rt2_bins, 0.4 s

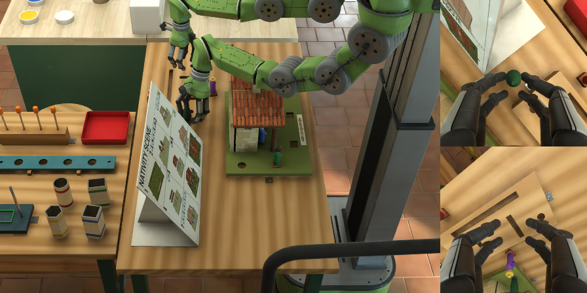R 594 -326 91, 0 -1 -100, -50 -86 0, 42, tips 18 -29 147, 18 29 147, -18 29 147, -18 -28 146. L 563 -58 60, 23 26 -94, 76 -65 0, 23, tips 19 19 147, 18 -20 147, -18 -17 147, -18 16 146. Base. Camera 476 1376 1383, -1 -70 -71, -100 0 1

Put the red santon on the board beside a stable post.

0 128 128 128 128 128 128 170 128 128 128 128 128 128 128 128 128 128 128 128 128 128 128 128 128 128 244 128 118 124 128 142 122 128 141 122 128 115 122 128 128 128
